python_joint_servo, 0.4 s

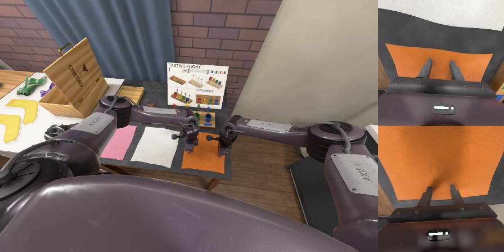R joints 74 18 -117 76 -55 -8 52, 459 -93 13, 0 0 -100, 99 13 0, 45. L joints 64 23 -102 79 -63 -20 61, 436 90 13, 0 0 -100, 99 13 0, 44. Torso joints 852. Base. Camera 124 18 751, 53 14 -84, 25 -97 0
right.servo_j([1.284, 0.310, -2.046, 1.322, -0.963, -0.137, 0.910])
right.gripper.move(0.045)
left.servo_j([1.113, 0.402, -1.787, 1.381, -1.094, -0.342, 1.073])
left.gripper.move(0.044)
torso.move(0.852)
base.move(0.000, 0.000, 0.000)

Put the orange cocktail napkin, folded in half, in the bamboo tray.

right.servo_j([1.280, 0.308, -2.047, 1.315, -0.961, -0.136, 0.907])
right.gripper.move(0.043)
left.servo_j([1.110, 0.401, -1.789, 1.375, -1.089, -0.342, 1.068])
left.gripper.move(0.041)
